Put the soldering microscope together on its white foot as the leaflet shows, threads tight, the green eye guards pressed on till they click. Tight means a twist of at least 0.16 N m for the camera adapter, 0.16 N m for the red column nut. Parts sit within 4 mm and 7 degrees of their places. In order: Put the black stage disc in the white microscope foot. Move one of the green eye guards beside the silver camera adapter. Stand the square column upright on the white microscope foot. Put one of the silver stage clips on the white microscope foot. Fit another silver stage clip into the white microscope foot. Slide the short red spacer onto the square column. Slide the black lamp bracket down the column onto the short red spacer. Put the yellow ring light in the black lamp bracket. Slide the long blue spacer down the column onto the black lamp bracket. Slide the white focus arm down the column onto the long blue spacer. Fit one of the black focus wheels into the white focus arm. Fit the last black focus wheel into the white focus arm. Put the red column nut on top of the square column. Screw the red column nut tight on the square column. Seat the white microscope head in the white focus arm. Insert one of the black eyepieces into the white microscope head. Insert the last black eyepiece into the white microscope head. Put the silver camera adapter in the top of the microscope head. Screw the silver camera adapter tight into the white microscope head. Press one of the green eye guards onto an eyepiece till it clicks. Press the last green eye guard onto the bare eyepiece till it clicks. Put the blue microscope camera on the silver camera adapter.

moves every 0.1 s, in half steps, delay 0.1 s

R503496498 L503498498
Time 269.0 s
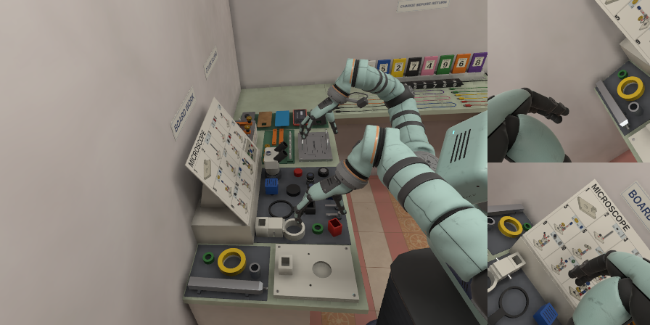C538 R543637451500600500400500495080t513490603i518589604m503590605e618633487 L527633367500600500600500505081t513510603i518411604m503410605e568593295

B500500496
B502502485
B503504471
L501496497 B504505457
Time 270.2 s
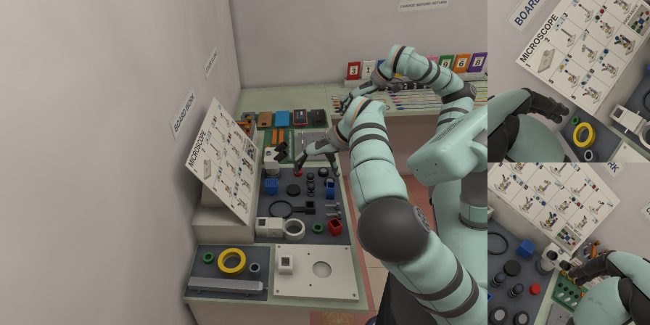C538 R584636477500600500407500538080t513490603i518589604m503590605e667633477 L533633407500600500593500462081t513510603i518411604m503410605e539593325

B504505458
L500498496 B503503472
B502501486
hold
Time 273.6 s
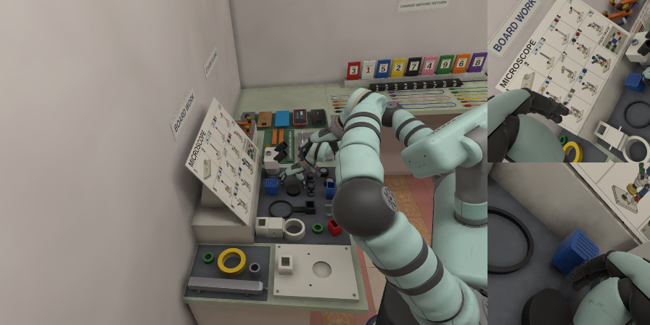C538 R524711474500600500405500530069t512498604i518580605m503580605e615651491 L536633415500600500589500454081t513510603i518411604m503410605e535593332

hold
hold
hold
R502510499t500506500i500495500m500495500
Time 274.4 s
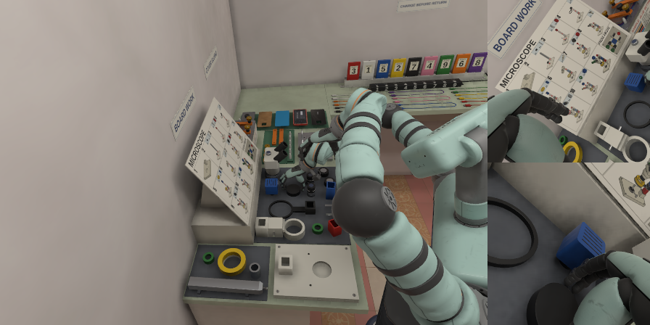C538 R524716475500600500405500530057t513505604i518575605m504575605e615653491 L536633415500600500589500454081t513510603i518411604m503410605e535593332

Rt500505500m500495500
Rt500501500i500495500m500495500
Rt500504500i500498500m500499500
R501490497t501515499i500492500m500497499
R502468492501498502500t502525497i500487499m500494499
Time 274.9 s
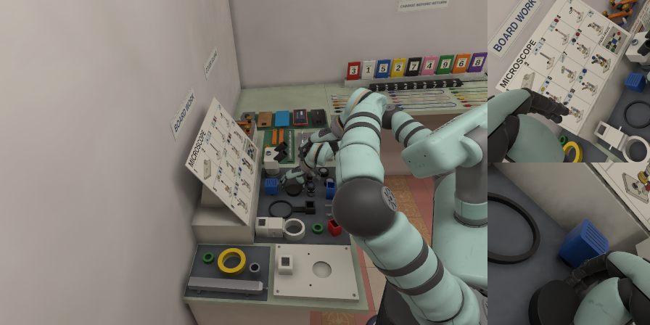C538 R524716475500600500405500530052t513506604i518572605m504571605e615653491 L536633415500600500589500454081t513510603i518411604m503410605e535593332

R502446480503494501500t502526496i499484499m500492499
R507444449502482499500t502526496i499482498m500490499e495470496
R511450417500472500500t501525495m500490498
R512460402500468500500
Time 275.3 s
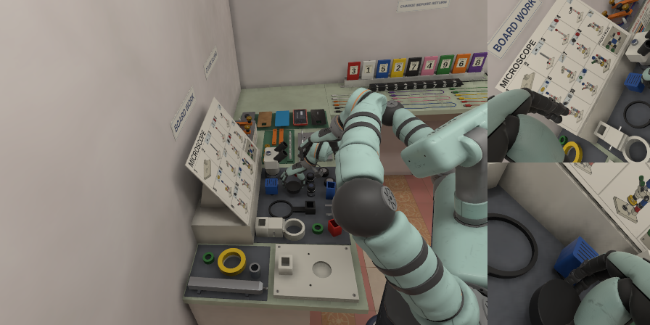C538 R525706468500600501402499521049t513509605i518571606m503571605e615647490 L536633415500600500589500454081t513510603i518411604m503410605e535592332

R511470398499466498500
R512480395499464498500
R511488393500464500500
R514496394498466501500
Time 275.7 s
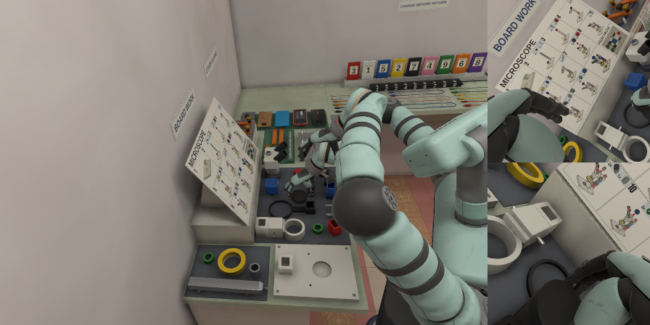C538 R527701445500600501400500495049t513509604i518571606m503570605e609647489 L536633415500600500589500454081t513510603i518411604m503410605e535592332

R514502394497466499500
R513504392499466498500
R511504393500466500500
R512506395500466500500e439510471
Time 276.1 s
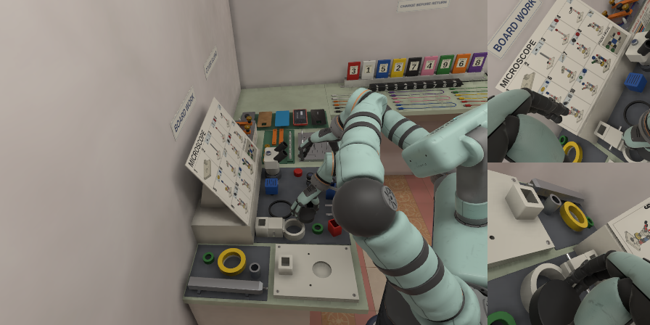C538 R530702422500600501405500470049t512509604i518571606m503570605e598649485 L537633415500600500589500454081t513510603i518411604m503410605e535592332

R514506394500466500500e436508466
R514504394498466501500
R513504397498468501500
R511502401500470500500
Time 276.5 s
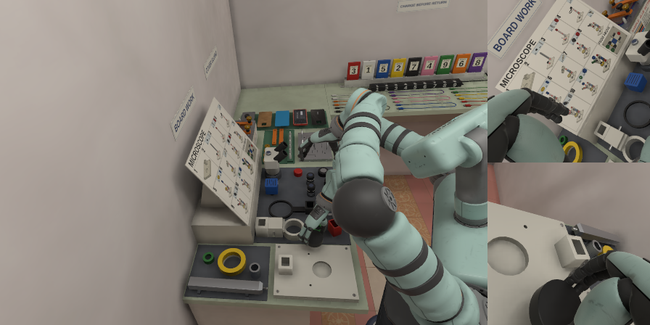C538 R532704400499600500416500446049t512509604i518571606m503570605e584651476 L536633415500600500589500454081t513510603i518411604m503410605e535593332

R511506409499472498500
R509518441497480499500
R505528476498492501500
R503520493
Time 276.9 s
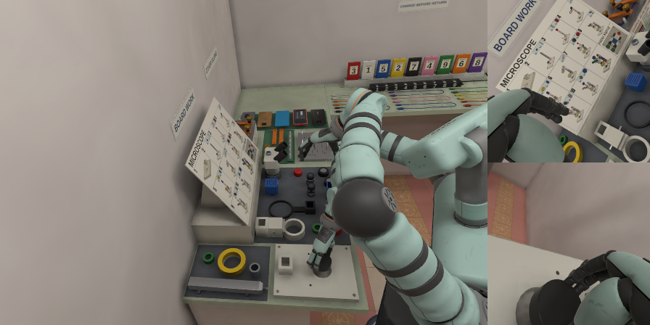C538 R534708384500600500426500432049t512509604i518571606m503570605e575656469 L536633415500600500589500454081t513510603i518411604m503410605e535593332

R502506499500500500500
hold
hold
R502498499498500497500
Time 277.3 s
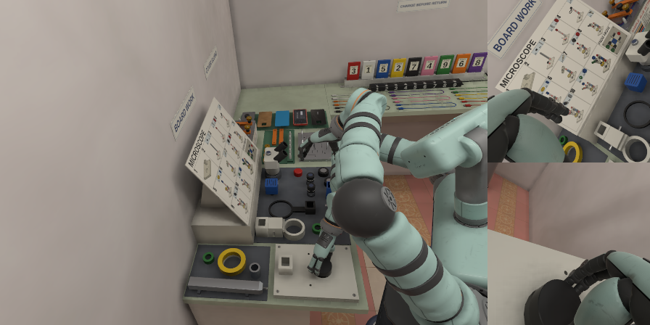C538 R534710384500600500427500432049t512509604i518571606m503570605e575657469 L536633415500600500589500454081t513510603i518411604m503410605e535593332

R501502502497500495500
R501504502
R503506501
R502506499
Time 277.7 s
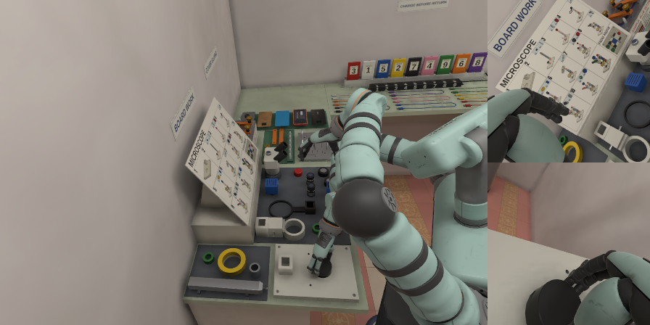C538 R534711384502600499427501432049t512509604i518571606m503570605e576658469 L536633415500600500589500454081t513510603i518411604m503410605e535593332

R502506499
R502506499
R501506497
R502504499
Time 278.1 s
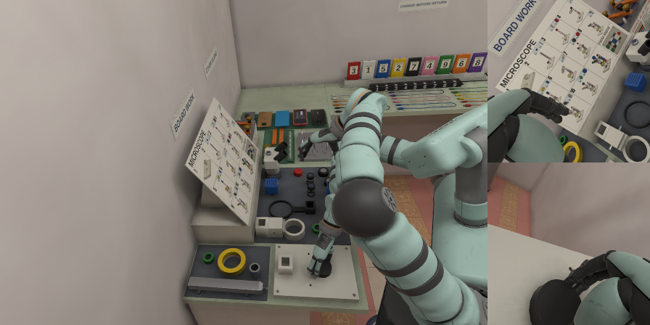C538 R534713384502600499427501432049t513509604i518571606m503571605e576659469 L536633415500600500589500454081t513510603i518411604m503410605e535593332

hold
hold
Rt501519497i500487499m501493499 L484474496500502500500t500498501i500502501m500503500
R501496497t500507500i500496500m500498500 L463448492500506500500t500492501i500508501m500508500
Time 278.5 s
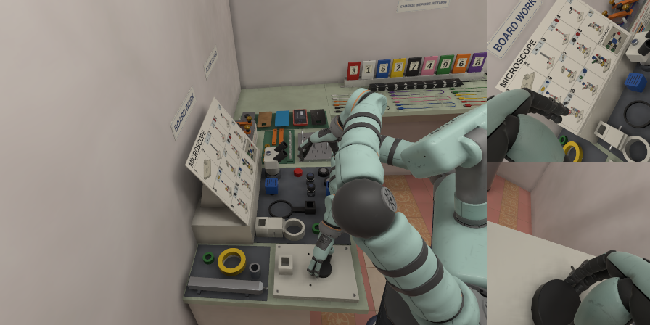C538 R534713384502600499427501432049t513509604i518571606m503571605e576659469 L536633415500600500589500454081t513510603i518411604m503411605e535593332

R501496497t500499500i500501500m500501500 L444434489500508500500t500489501i500511501m500512500
Rt500499500 L431430490500508500500t500488500i500512500m500512500
R502496499t500499500i500502500m500502500 L418444488501508502500t500489500i500510500m500511500
R502492499t500498500i500502500m500503500 L407462485501510502500t500485500i500509500m500505500
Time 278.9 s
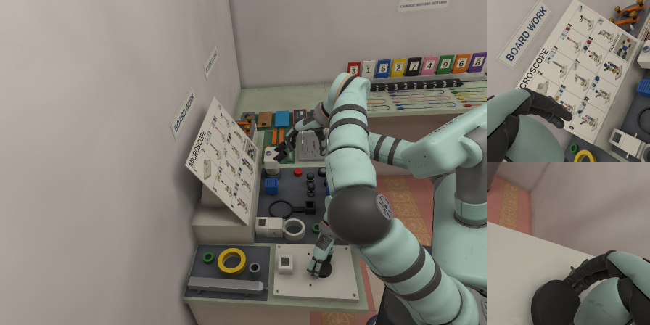C538 R534713384502600499427501432053t512507604i518573606m503572605e576659469 L522619413501600500586499449062t513498604i518424605m503423605e531595329

R501470502t500494500i500506500m500506500 L400480485501510502500t500497500i500501500m500501500
R500448512498498501500t500492500i500508500m500507500 L397492484501508502500t500491500i500505500m500503500
R500446539493496509500t500494500i500505500m500505500 L400498485501508502500t500503500i500499500m500502500
R500450570486494515500i500501500m500502500 L401498487501508502500
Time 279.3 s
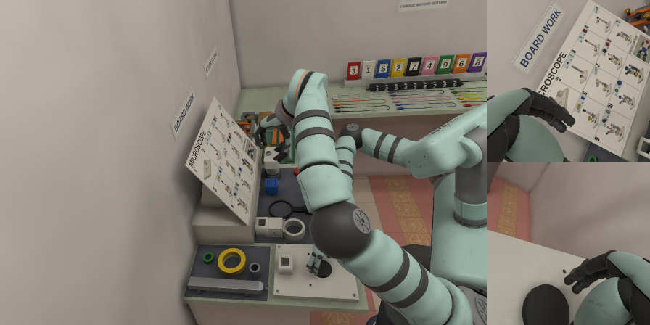C538 R533706386501600497427499431066t512500605i518580606m503578605e580654473 L500616410501600500582500443047t513489605i518430606m504428605e523602329

R502456590483492519500 L400502488498508501500i500499500
R502460594483492519500t500501500 L401510487498510501500
R501462588485494518500 L404522487501510502500
R498466578487494517500 L406534484501510502500
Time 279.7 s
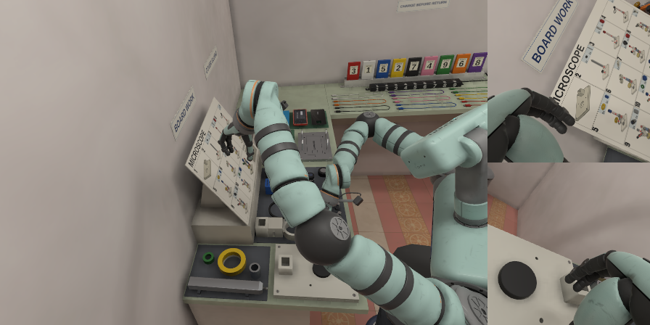C538 R533697405487598485433480429068t512499605i518579606m503579605e602654487 L477618408501600499577499437051t513492605i518429606m504429605e518610333

R498474559489496513500 L416550485501510502500
R500482542493496509500 L426564488501510502500
R501490521498498504500 L440578489501512502500
L454588490501512502500
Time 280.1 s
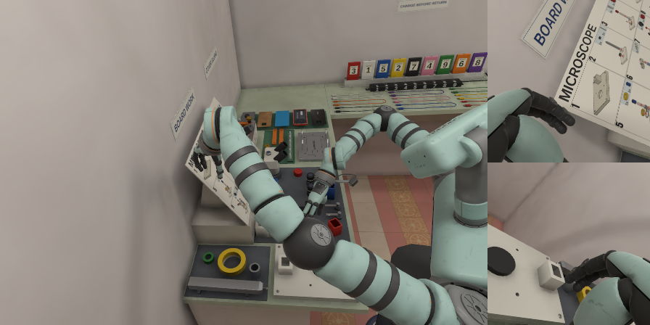C538 R532692417479595478437470429067t512500605i518579606m503579605e612654490 L459630406501600500572499431051t513492605i518429606m504429605e513620334

L467594492501510502500
L477598493501508502500e471552475
L484598493500508500500e477552477
L488600496500508500500e479552485
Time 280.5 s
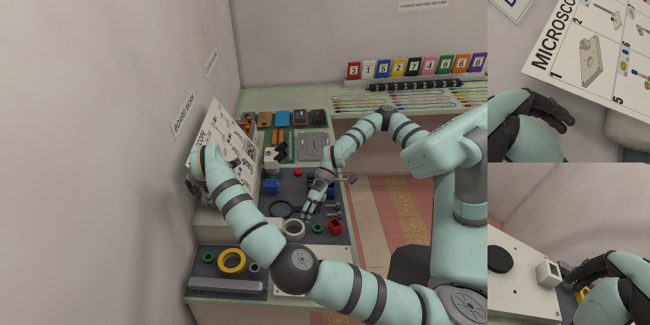C538 R532692417479595478437470429067t512500605i518579606m503579605e612654490 L451652404500600500567500425051t513492605i518429606m504429605e506631328

R502496499 L486602497500508500500e482558490
L486600497502510499500e485556495
L488600496502510499500
L487600494500508500500
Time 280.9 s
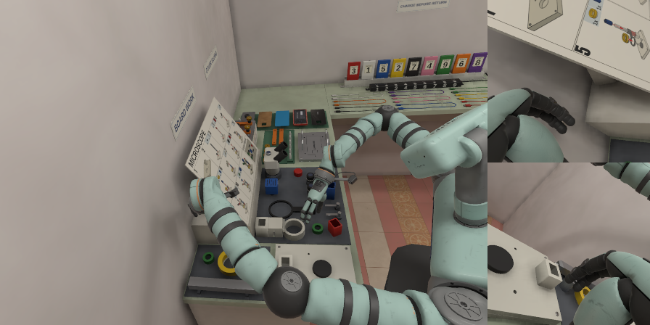C538 R532692417479595478437470429067t512500605i518579606m503579605e612654490 L448675404500600500561500421051t513492605i518429606m504429605e503643325

L488600496500508500500
L486598497501508502500
L488592496501508502500
L491584496500508500500
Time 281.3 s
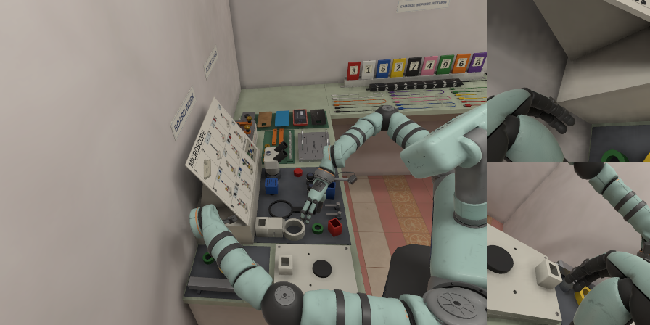C538 R532692417479595478437470429067t512500605i518579606m503579605e612654490 L444698403500600500556500417051t513492605i518429606m504429605e502656326

L496566498
L502546499
L503520498
L503504498
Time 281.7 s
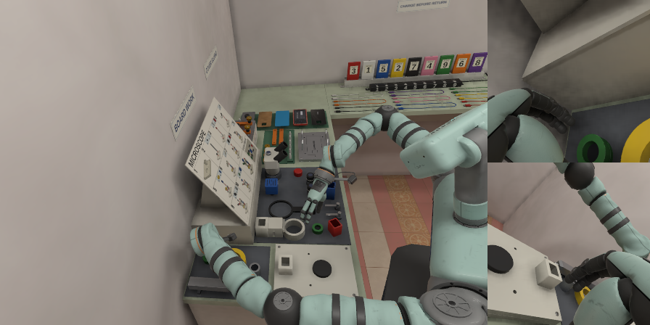C538 R532692417479595478437470429067t512500605i518579606m503579605e612654490 L443711403500600500554500416051t513492605i518429606m504429605e502662327

hold
hold
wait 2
R502498496 L505494497
L505492497
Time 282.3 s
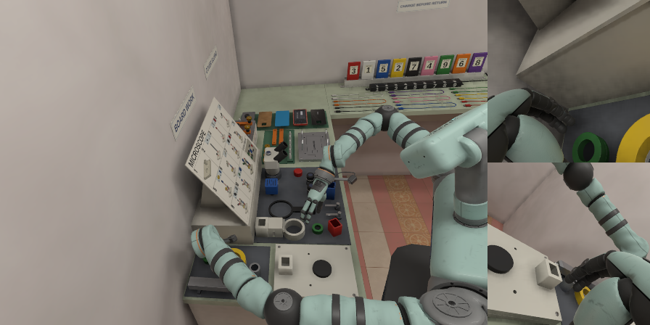C538 R532692417479595478437470429067t512500605i518579606m503579605e612654490 L443712403500600500554500416051t513492605i518429606m504429605e502662327

L505492497
R502498499
hold
hold
L503510498t500497500i500503500m500503500
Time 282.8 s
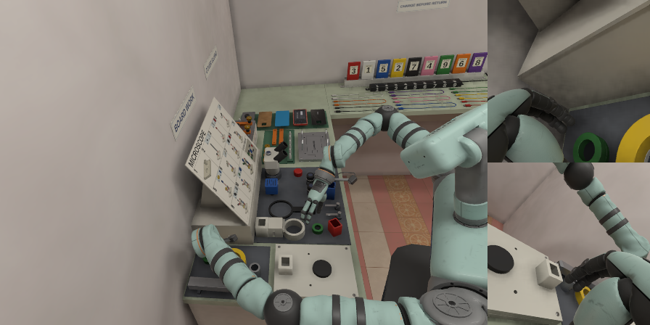C538 R532692417479595478437470429067t512500605i518579606m503579605e612654490 L443711403500600500554500416051t513492605i518429606m504429605e502662327

L503522501t500495500i500505500m500505500
L503522501m500505500
L502518499501500502500t500496500i500505500m500505500
L503508498t500496500i500505500m500505500
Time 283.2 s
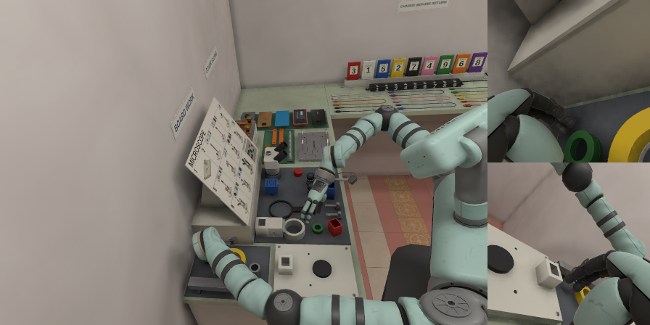C538 R532692417479595478437470429067t512500605i518579606m503579605e612654490 L443715404500600500554500416043t513489605i518433606m504433605e503664328

Lt500496500i500506500m500505500
Lt500496500i500506500m500505500
Lt500496500i500506500m500505500
L503492498t500501500i500506500m500505500
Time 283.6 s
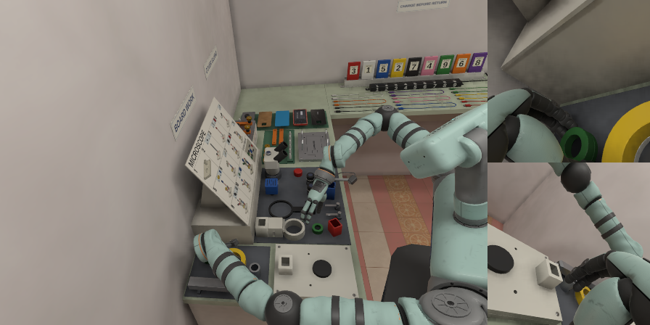C538 R532692417479595478437470429067t512500605i518579606m503579605e612654490 L443716404500600500554500416033t513485605i518440606m504439605e503665328

L503466498t500498500i500502500m500501500e499480505
L505434497t500491498i500505498m500501499
L510408497t501482496i500508497m500502498
L517396497t502480495i499511497m500505498
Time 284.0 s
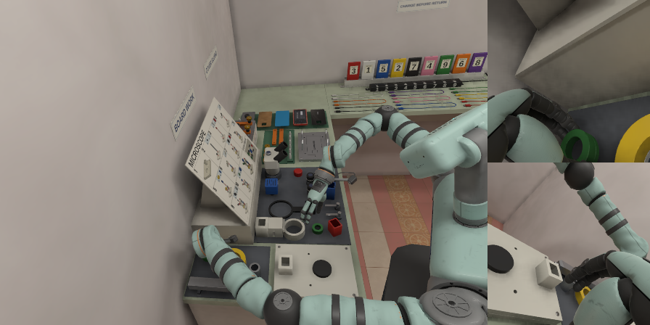C538 R532692417479595478437470429067t512500605i518579606m503579605e612654490 L444707404499600500554501416031t513485605i518442605m504440605e502658326

L522390498t502482496i499511497
L527392498i499512497m500507498
L547404497e503446482
L571420497
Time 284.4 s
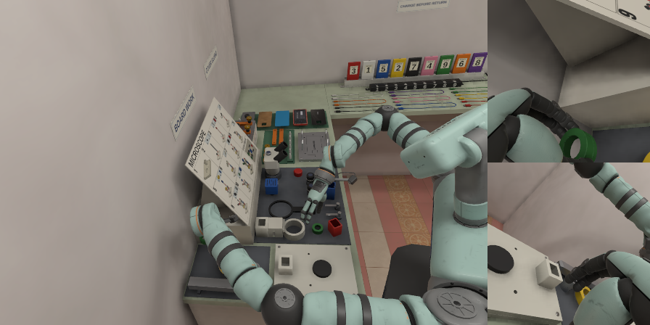C538 R532692417479595478437470429067t512500605i518579606m503579605e612654490 L449684404499600500554501416029t513483604i518442605m503440605e502646321

L591444497
L603474497
L606502498
L604524499
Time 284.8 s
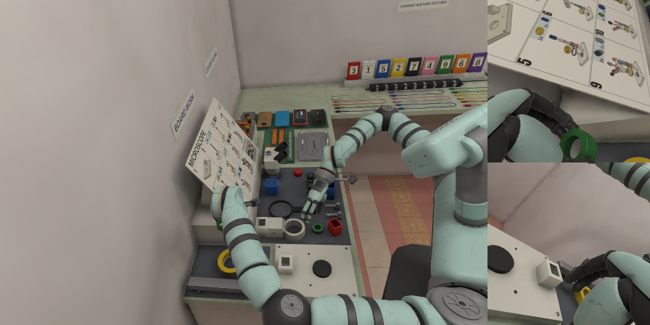C538 R532692417479595478437470429067t512500605i518579606m503579605e612654490 L468675403498600500554501416029t513483604i518442605m503441605e503638312

L588552499
L569578498
L547596500
L528602500e492546502
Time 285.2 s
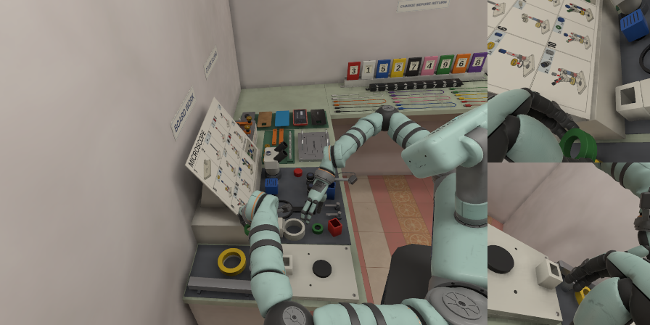C538 R532692417479595478437470429067t512500605i518579606m503579605e612654490 L486689403499600500554501416029t513483604i518442605m503441605e502643309

L518600499
L515592498
L511572498
L505550497
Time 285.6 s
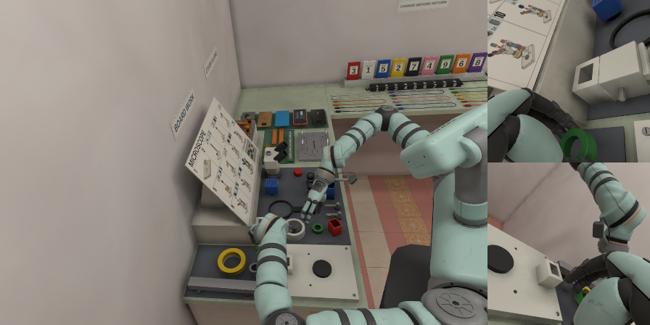C538 R532692417479595478437470429067t512500605i518579606m503579605e612654490 L489710403500600500554500416029t513483604i518442605m503441605e501653310

L503528498
L502514499
hold
hold
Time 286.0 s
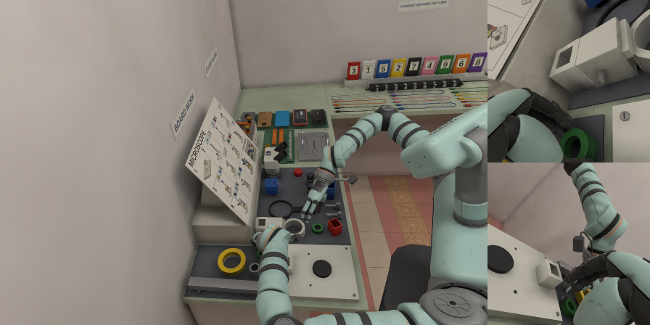C538 R532692417479595478437470429067t512500605i518579606m503579605e612654490 L489717403500600500554500416029t513483604i518442605m503441605e501656310

hold
R501486497494500494500 Lt500491499i500506499m500503500
R498478501490500487500 L502494499t500501500i500501500m500501500
R495482503487500482500 Li500499500m500499500
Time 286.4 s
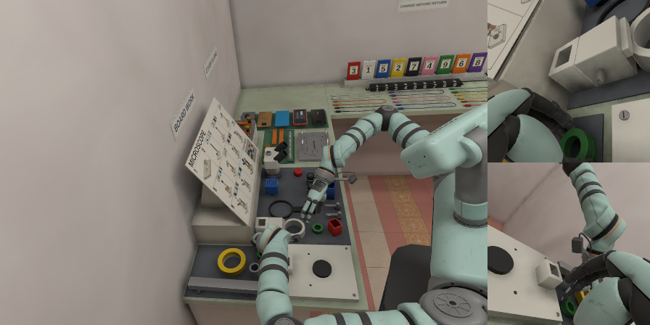C538 R532690417482595475436470430067t512500605i518579606m503579605e611654490 L489717403500600500554500416030t513483604i518442605m503440605e501656310

R491494505484500477500 Lt500501500i500498500m500498500
R488512507483502475500 Lt500501500i500497500m500497500
R487526510483502475500 L501492497t500502500i500497500m500497500
R487530510484502477500 L501468497t500505500i500492500m500494500
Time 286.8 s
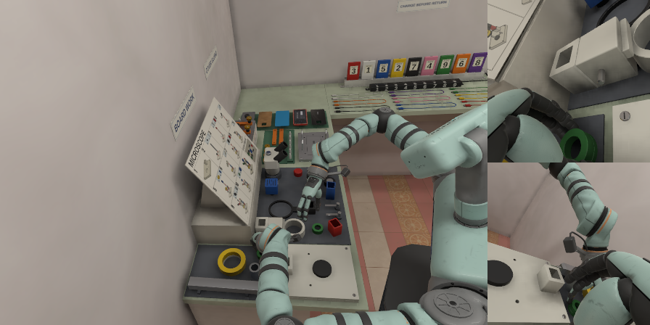C538 R530691419499593464430473434067t512500605i518579606m503579605e608658489 L489716403500600500554500416034t513486604i518439606m503438605e501656310

R486528508486502480500 L503440498499502503500t500504500
R491522505491500485500 L503416498498510513500
R496514505494500490500 L501404495496518521500
L497404490494522525500
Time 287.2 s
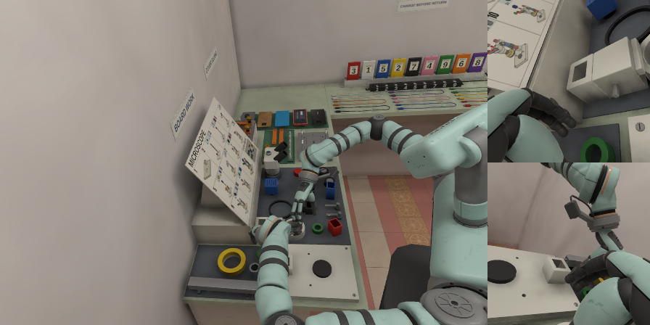C538 R528697420511588455426477436067t512500605i518579606m503579605e605663488 L489702403493600500549503413044t512489604i518432606m503433605e501647308

L493410488493522527500e508454486
R501498497500500500500 L484426477493522527500e508464479
L472444465493522527500e509476464
L457464451493522527500
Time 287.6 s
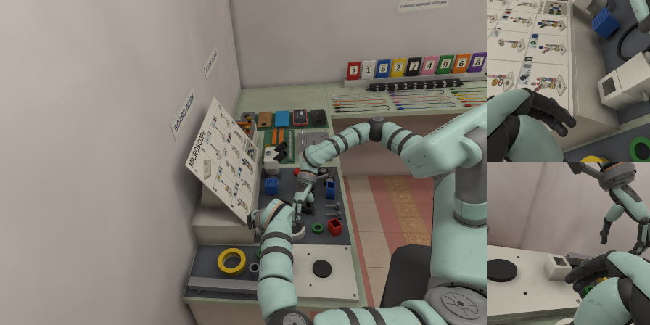C538 R528698421512588454426477437067t512500605i518579606m503579605e604663488 L485685399473596498533507406045t512490604i518432606m503433605e504639303

L446480441494522529500
L439492434496522528500
L438500432495522526500
R502496499 L445516439493522527500
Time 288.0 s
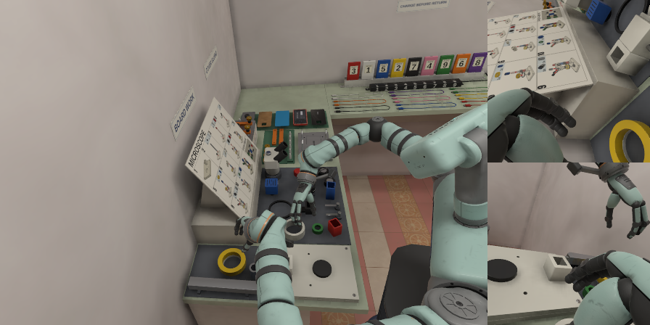C538 R528698420512588454426477437067t512500605i518579606m503579605e604663488 L472681386453588501515508401045t512490604i518432606m503432605e507640289

L456532449494522529500
L470554465494522529500
L484574477493522527500
L493582488494522525500
